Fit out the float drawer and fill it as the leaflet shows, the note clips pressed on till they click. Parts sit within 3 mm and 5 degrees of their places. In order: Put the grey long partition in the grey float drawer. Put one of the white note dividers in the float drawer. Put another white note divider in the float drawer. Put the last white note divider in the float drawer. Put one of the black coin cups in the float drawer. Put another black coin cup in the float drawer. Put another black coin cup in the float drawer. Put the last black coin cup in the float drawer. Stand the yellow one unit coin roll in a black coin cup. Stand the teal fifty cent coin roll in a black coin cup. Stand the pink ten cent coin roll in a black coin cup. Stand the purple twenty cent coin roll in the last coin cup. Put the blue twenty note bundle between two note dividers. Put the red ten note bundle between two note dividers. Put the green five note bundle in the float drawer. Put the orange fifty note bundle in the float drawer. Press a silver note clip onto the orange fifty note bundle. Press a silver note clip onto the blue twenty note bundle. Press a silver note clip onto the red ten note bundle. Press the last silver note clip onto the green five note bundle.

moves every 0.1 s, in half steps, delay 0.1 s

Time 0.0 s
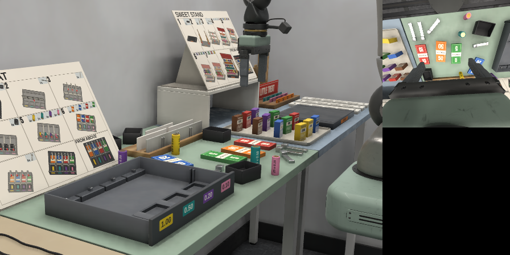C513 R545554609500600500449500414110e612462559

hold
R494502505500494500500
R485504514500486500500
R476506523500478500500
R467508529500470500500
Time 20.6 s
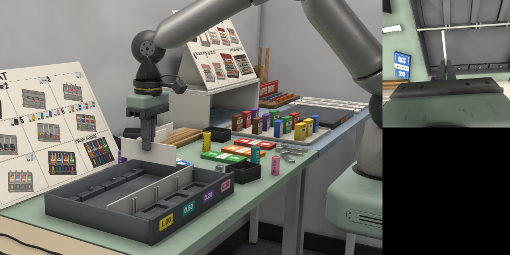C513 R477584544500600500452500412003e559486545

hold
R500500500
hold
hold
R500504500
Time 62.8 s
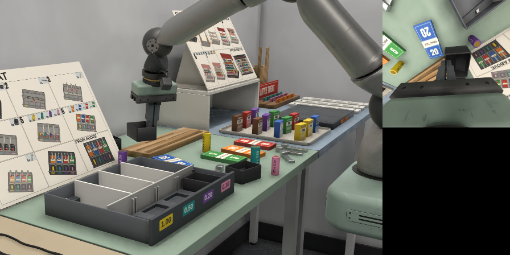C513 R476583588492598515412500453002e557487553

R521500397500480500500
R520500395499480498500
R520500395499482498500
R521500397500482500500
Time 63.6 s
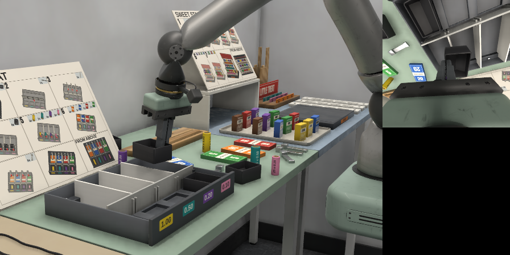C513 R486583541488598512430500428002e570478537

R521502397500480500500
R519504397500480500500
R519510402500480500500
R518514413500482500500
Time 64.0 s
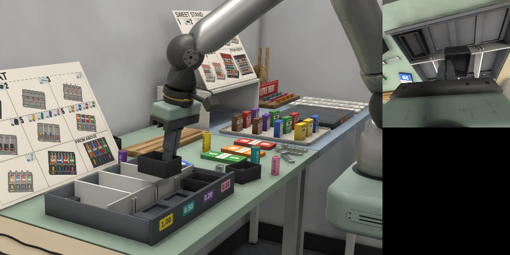C513 R491584518486599510442500418002e573478530

R512516437498488501500
R507516463498492501500
R504510485
hold
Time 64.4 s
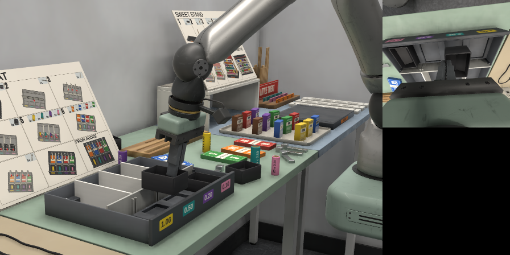C513 R493587505485599508450500414002e573479525

R500500500
hold
R500502500
R500514500
R500528500
R500536500
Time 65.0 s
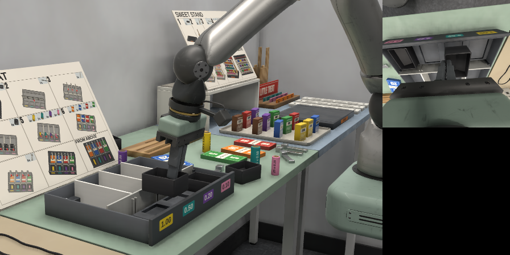C513 R493589505485599508450500414002e573480525

R500538500
R500534500
R500528500
R500520500
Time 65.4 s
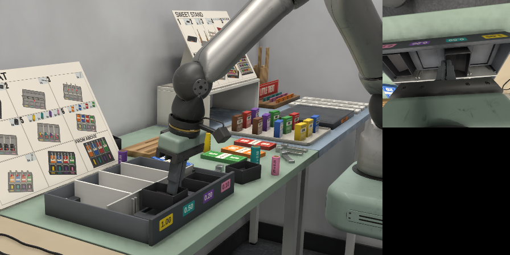C513 R493597505485599508450500414002e569483523

R500516500
R500510500
R500508500
hold
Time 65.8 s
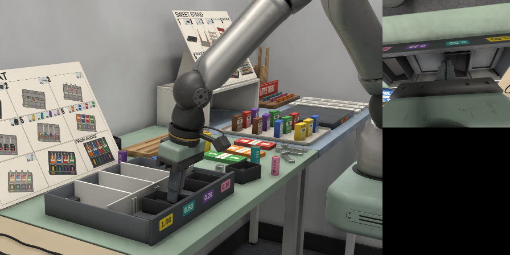C513 R493601505485599508450500414002e568484522

hold
hold
R500500500502500499514
hold
hold
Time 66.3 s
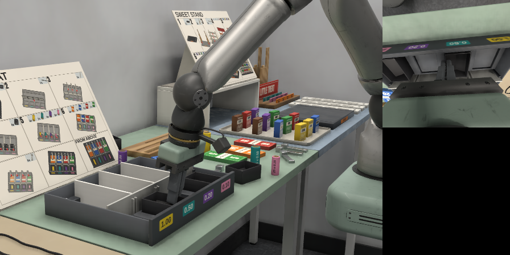C513 R493601505485599509450500414006e568485522

hold
hold
hold
R500478500
R502456504500498500500
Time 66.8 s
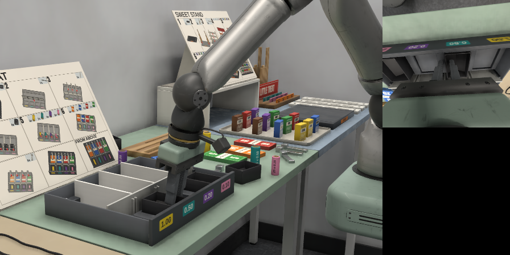C513 R493601505486599509450501414016e568485521

R511450519499486498500
R522458536500472496500
R529470550500466496500
R534482557500464496500
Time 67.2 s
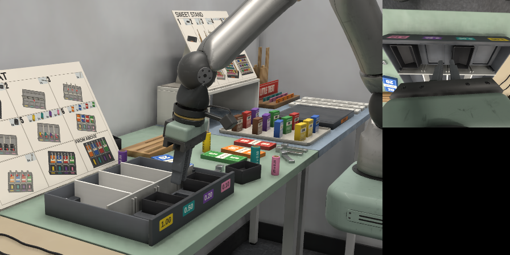C513 R496590511486599507463501407016e573479528

R537490562502464495500
R538492564502464495500
R539496563501464493500
R538498564501464493500
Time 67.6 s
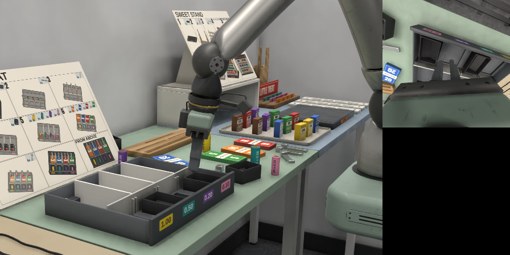C513 R505588525488599504490503401016e579473539

R538498564502462495500
R538500564500462496506
R538502564499464494500
R539502563501464493500
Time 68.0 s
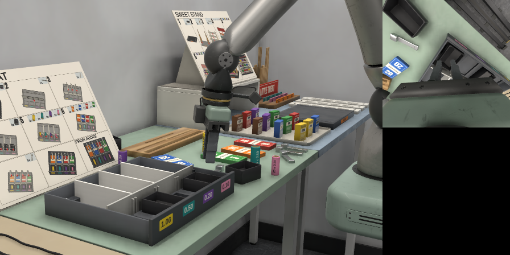C513 R512588538491600502516503401022e584469547

R539502563502464495500
R538502564502464495500
R538504564502464495500
R538506564502462495500
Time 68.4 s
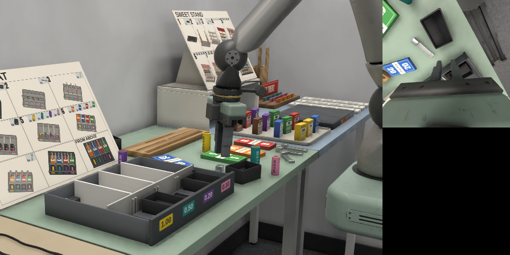C513 R522589554496600500546502411022e589467554

R536510560502464495500
R532512553500470496500
R523514538500476496500
R513516523501484497500
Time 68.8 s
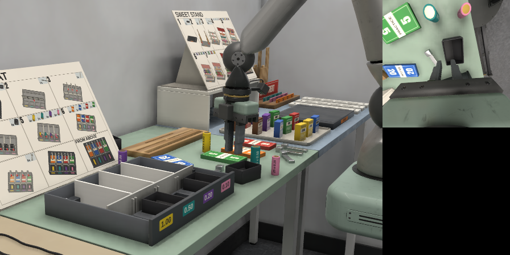C513 R529591566499600499567500426022e592467558

hold
hold
R500500500
hold
R500504500
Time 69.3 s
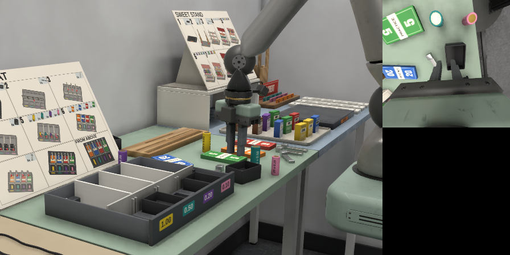C513 R530593568500600500571500429022e591467559

R500520500500498500500
R500536500
R498540501
R500534500
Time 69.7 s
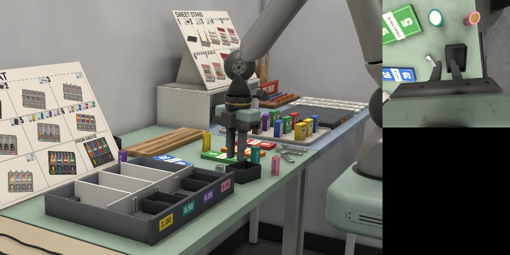C513 R531597568500600500571500430022e588468560

R500522500e482508495
R500510500
hold
hold
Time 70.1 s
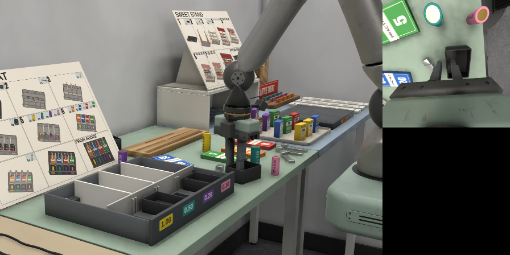C513 R530602568500600500571500430022e583470560

R500500500500500500478
hold
hold
hold
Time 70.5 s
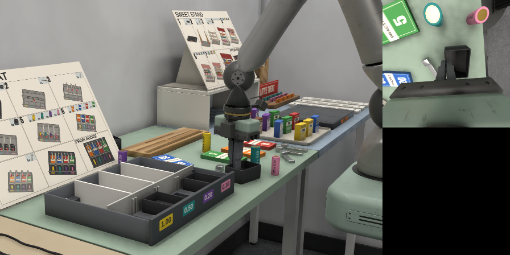C513 R530602568500600500571500430002e583470560

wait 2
R500492500
R499480498500502500500
R493454486500514500500
R482434473500528500500
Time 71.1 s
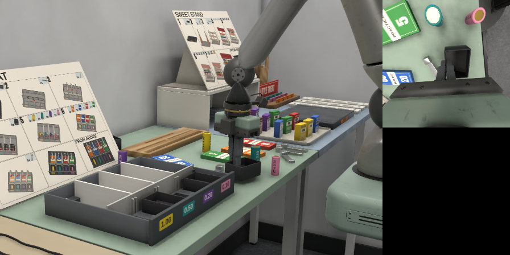C513 R530599568500600500569500428002e585469560

R470434452500534500500
R459450433499536498500
R454466422499536498500
R451478417500536500500
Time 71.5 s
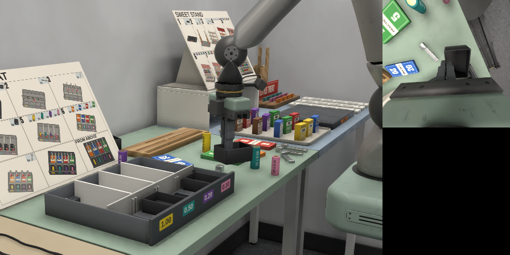C513 R523586555500600500548500412002e591467555

R448488416500538500500
R448494416500538500500
R448498416498536501500
R449498413498536501500
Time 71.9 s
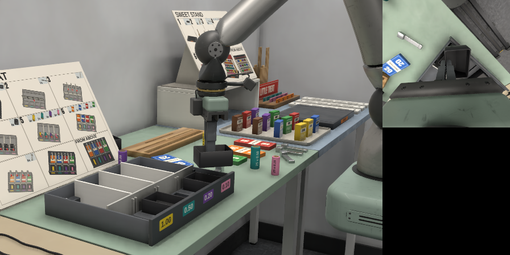C513 R511583537501600501521500402002e584470548

R447500414500538500500
R448502416501538502500
R448502416499536503500
R450502415498536501500
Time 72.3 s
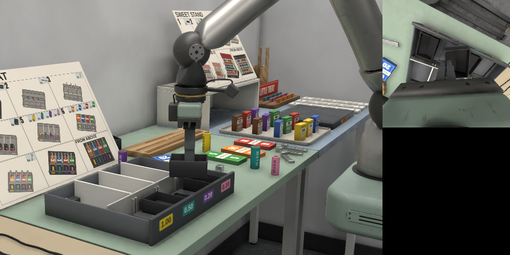C513 R500583517500600501492501400002e574475540

R450504415500538500500
R448506416500536500500
R453508421498534501500
R457512430498532501500
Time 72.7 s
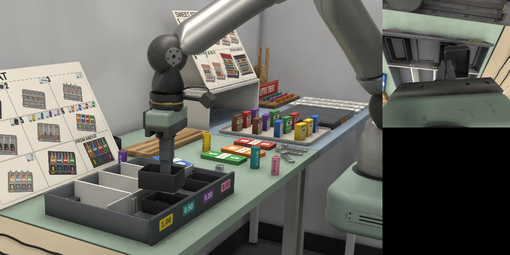C513 R489584498501600501465501407002e565484529

R468516449499524503500
R481518469501514502500
R492510488500508500500
hold
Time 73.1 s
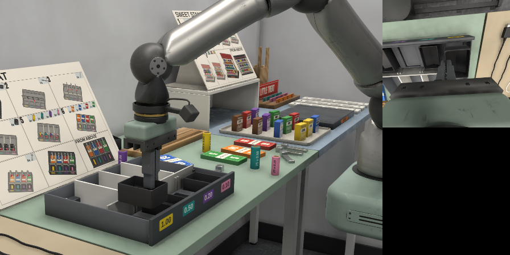C513 R483588488500600501450501413002e559492521

hold
hold
R500514500
R500528500
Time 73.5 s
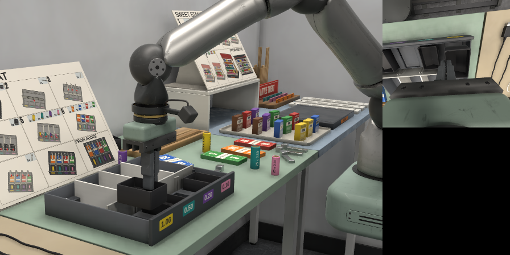C513 R483588489500600500449500414002e559493521

R500536500
R500538500
R500534500
R500528500
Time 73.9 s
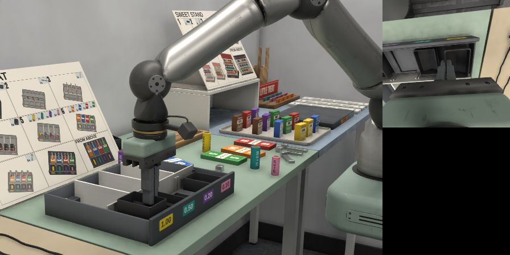C513 R483596488500600501449501414002e557495520

R500520500
R500514500
R502510499
R500508500
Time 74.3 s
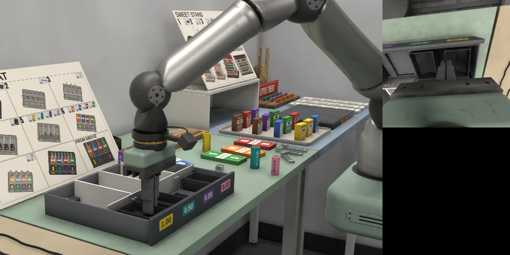C513 R483600489500600501449501414002e555497519

hold
hold
hold
R500502500500500500514
hold
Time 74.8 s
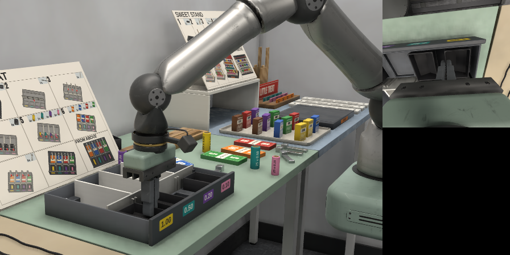C513 R483601489500600500449500414002e555498519

hold
hold
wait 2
R500476500
R500452504
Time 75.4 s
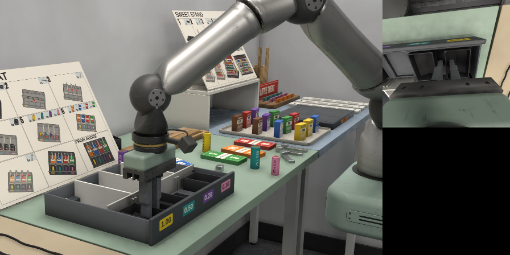C513 R483601489500600501449501414016e555498519

R498446532499502503500
R496456564500506504500e524464526
R493468588501508506500
R492480597501508506500
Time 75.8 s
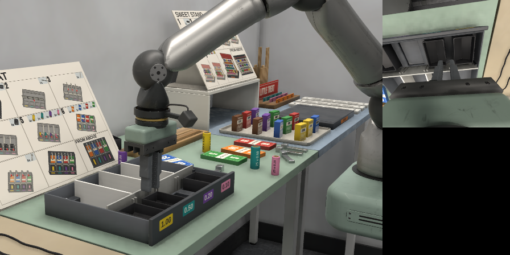C513 R482590498497600500447499415016e559491523

R491488606501508506500
R491494606501508506500
R492496604503510505500
R491498605503510505500
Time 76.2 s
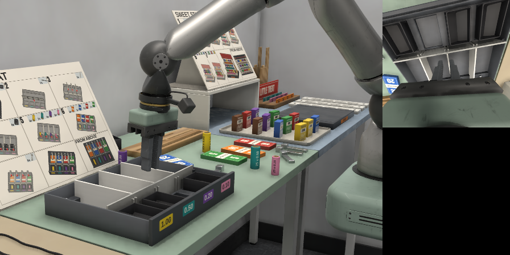C513 R480588522493600501442497419016e562485533

R492498604501508506500
R491498606501508506500
R491498606501508506500
R491500606501508506500
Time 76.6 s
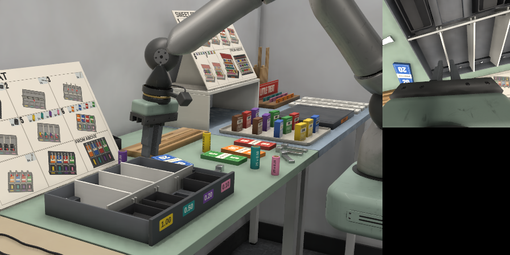C513 R478587545488599503436494423016e563483542

R489498605503510505500
R488498604503510505506
R485500603501508506500
R482500604501508506500
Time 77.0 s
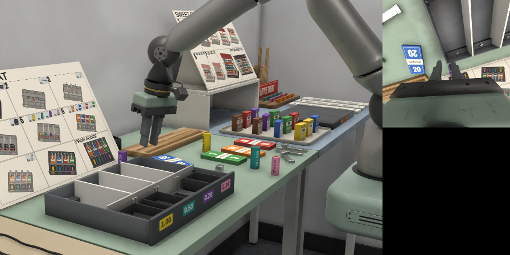C513 R475587569484599504432492427022e562483551

R479500603501508506500
R476498603501508506500
R472498603501508506500
R466498601502508508500
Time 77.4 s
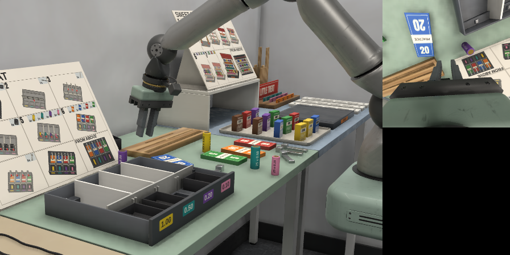C513 R470587592480598506428489432022e558486561

R459498595502510508500
R451500592501510506500
R443502588503508505500
R438504583503508505500
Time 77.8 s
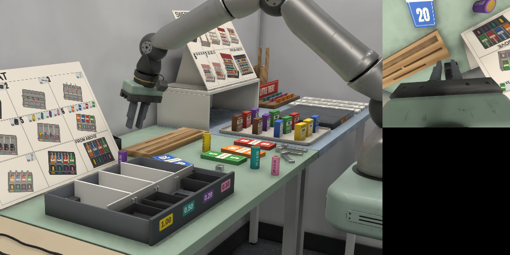C513 R460587614476597508424486437022e552495572

R439512576501508506500
R447522566501508506500
R467524543501506506500
R485524519
